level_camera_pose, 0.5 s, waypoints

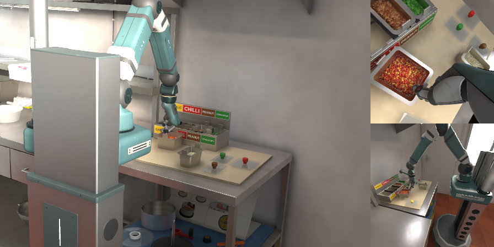R -70 496 1772, -53 80 29, 70 60 -38, 0, tips 49 45 119, 20 43 117, 5 40 64. Base. Camera 1395, 1 25 97, 100 -5 0
R482624693447580529570560462000t500500500i500500500m500500500 B500500500

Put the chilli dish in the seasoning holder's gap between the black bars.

R483630693
